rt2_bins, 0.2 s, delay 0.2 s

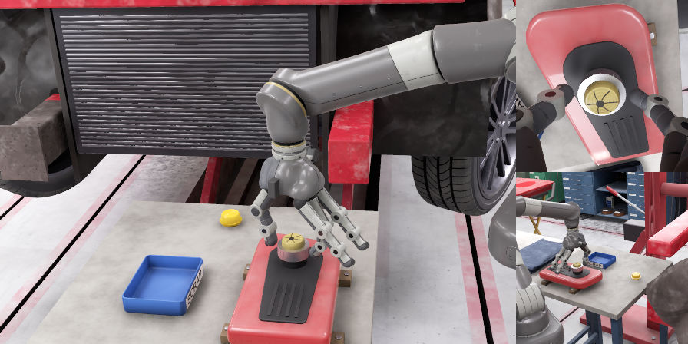R 454 371 108, 0 -1 -100, -100 -3 0, 70, tips 0 -48 176, 30 125 157, 0 46 178, -30 125 157. Camera -127 1284 761, 53 -74 -43, -83 -56 -5

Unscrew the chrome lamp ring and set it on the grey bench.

0 128 128 128 128 128 128 146 128 131 128 128 128 128 128 125 128 128 128 128
